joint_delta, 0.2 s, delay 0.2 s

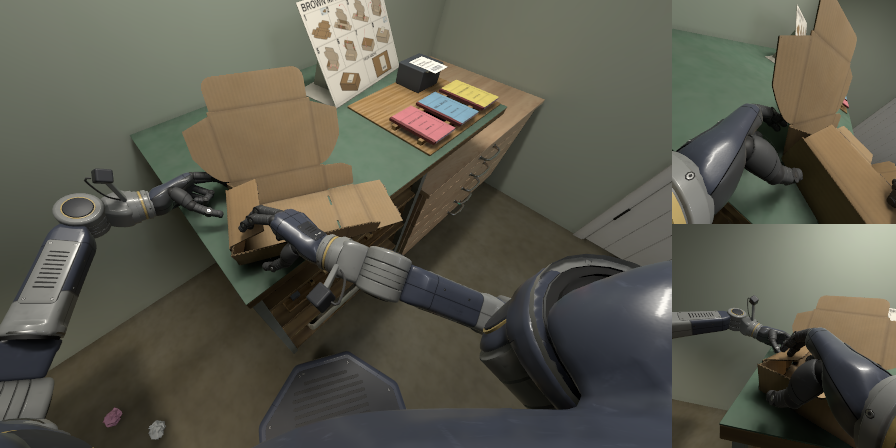R joints 67 32 -114 132 3 -36 57, 367 63 897, 26 73 -63, 77 24 59, 66, tips 15 6 124, 24 88 125, 6 87 125, -10 40 66, -21 39 59. L joints 57 54 -70 76 114 -62 5, 539 140 864, -25 -88 -40, -96 28 0, 73, tips 15 -3 125, 24 -91 125, 6 -91 125, -10 -40 66, -21 -39 60. Torso joints 447. Base. Head -14 54. Camera 103 -18 1298, 56 -14 -81, -25 -97 0

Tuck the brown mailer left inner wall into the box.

R492497513494506497500498t500500500m499497501r500500500l500500500 L511495496515494503509501t500500500i500500500r500500500l500500500 B500500500 E501500
